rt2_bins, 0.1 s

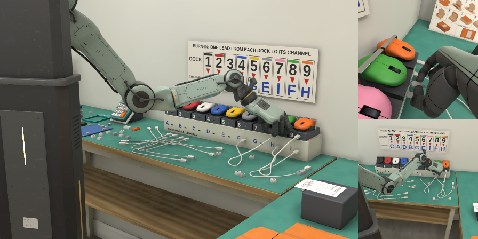R 373 -685 83, 32 -23 -92, -54 -84 3, 1, tips 21 42 128, 25 70 131, 8 54 75, -14 52 67. Base. Camera -1298 -672 552, 95 20 -24, 21 -98 0

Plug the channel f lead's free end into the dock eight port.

0 129 128 128 128 128 123 255 128 128 128 128 128 128 128 128 128 128 128 128 128 128 128
